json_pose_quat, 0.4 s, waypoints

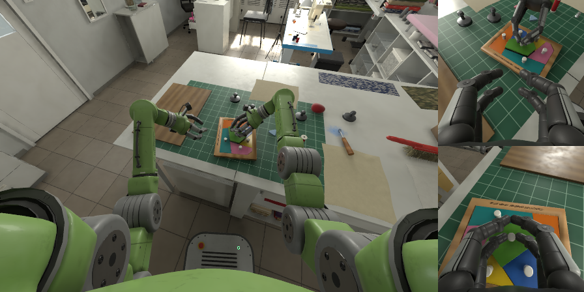R 616 -50 61, -9 72 -69, 99 12 0, 0, tips 18 -7 146, 18 6 146, -18 14 146, -18 -13 147. L 563 111 121, 36 -61 -71, -86 -51 0, 27, tips 18 22 147, 18 -22 147, -18 -22 147, -18 21 146. Base. Camera 106 4 650, 57 3 -82, 5 -100 0
{"right": {"position": [0.616, -0.050, 0.061], "rotation": [0.295, -0.612, -0.686, -0.261], "gripper": 0.000, "thumb": [0.018, -0.007, 0.146], "index": [0.018, 0.006, 0.146], "middle": [-0.018, 0.014, 0.146], "ring": [-0.018, -0.013, 0.147]}, "left": {"position": [0.563, 0.111, 0.121], "rotation": [0.190, 0.802, -0.459, 0.333], "gripper": 0.027, "thumb": [0.018, 0.022, 0.147], "index": [0.018, -0.022, 0.147], "middle": [-0.018, -0.022, 0.147], "ring": [-0.018, 0.021, 0.146]}, "base": [0.000, 0.000, 0.000]}

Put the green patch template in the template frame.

{"right": {"position": [0.616, -0.050, 0.057], "rotation": [0.298, -0.612, -0.683, -0.265], "thumb": [0.018, -0.005, 0.145], "index": [0.018, 0.003, 0.144], "middle": [-0.018, 0.009, 0.145], "ring": [-0.018, -0.007, 0.145]}, "left": {"rotation": [0.190, 0.801, -0.459, 0.333], "index": [0.018, -0.021, 0.147], "middle": [-0.018, -0.022, 0.146], "ring": [-0.018, 0.022, 0.147]}}
